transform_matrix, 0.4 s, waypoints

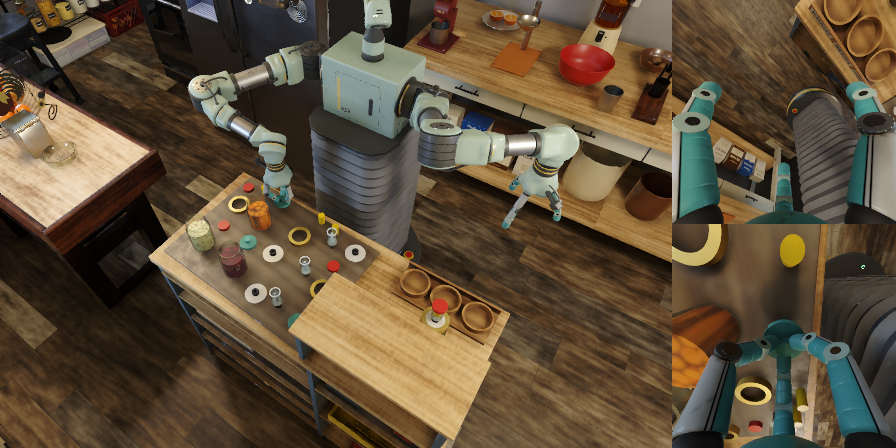R 370 -130 63, 0 0 -100, -82 57 0, 14, tips 0 -15 146, 14 7 146, -12 7 146. L 163 587 281, 0 0 -100, 96 -27 0, 142, tips 0 82 147, 71 -41 147, -71 -41 147. Base. Camera 1094 626 1221, -50 -36 -79, -57 82 -1
right matrix: -0.571 -0.821 -0.002 0.370 -0.821 0.571 0.001 -0.130 0.001 0.002 -1.000 0.063; gripper: 0.014; thumb: 0.000 -0.015 0.146; index: 0.014 0.007 0.146; middle: -0.012 0.007 0.146
left matrix: 0.268 0.963 0.000 0.163 0.963 -0.268 -0.001 0.587 0.000 0.000 -1.000 0.281; gripper: 0.142; thumb: 0.000 0.082 0.147; index: 0.071 -0.041 0.147; middle: -0.071 -0.041 0.147
base: 0.000 0.000 0.000

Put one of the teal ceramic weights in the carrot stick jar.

right matrix: -0.557 -0.831 -0.002 0.388 -0.831 0.557 0.000 -0.132 0.002 0.001 -1.000 0.154; gripper: 0.000; thumb: 0.000 -0.003 0.140; index: -0.002 -0.001 0.137; middle: 0.002 -0.003 0.137
left matrix: 0.268 0.963 0.000 0.163 0.963 -0.268 -0.001 0.587 -0.001 0.000 -1.000 0.281
